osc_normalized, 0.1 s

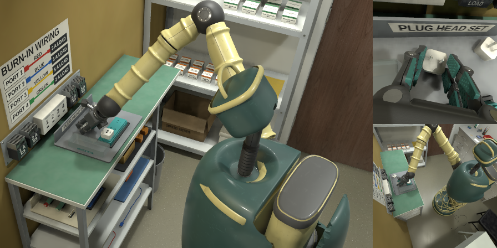R 793 -108 39, 62 -5 -78, -9 -100 0, 41. Base. Camera -232 854 1203, 39 -67 -63, -82 -56 9

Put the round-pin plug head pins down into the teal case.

[0.001, 0.002, 0.000, 0.000, 0.000, 0.000, 0.97, 0.000, 0.000, 0.000]
